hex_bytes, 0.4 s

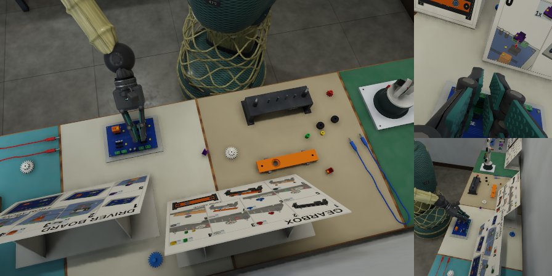R -205 844 329, 17 62 -76, -98 1 -21, 12. Base. Camera 924, 1 94 35, 100 -1 0

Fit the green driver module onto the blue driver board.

7C27FE83A800800800FFF800800800
